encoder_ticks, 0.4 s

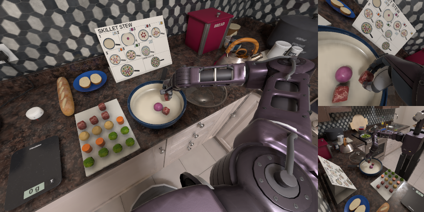R joints 90 74 -108 121 45 -59 73, 469 -291 79, 0 0 -100, 98 -17 0, 25, tips 13 20 104, 20 57 105, 6 57 105, -8 34 48, -18 34 43. Torso joints 729. Base. Camera 116 -41 541, 54 -30 -79, -50 -87 0
3078,2888,821,3419,2555,1374,2874,25,13,20,104,20,57,105,6,57,105,-8,34,48,-18,34,43,729,0,0,2048

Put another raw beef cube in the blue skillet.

3011,2864,809,3386,2482,1418,2924,10,13,29,103,20,53,104,5,53,103,-8,35,47,-18,34,43,729,0,0,2048
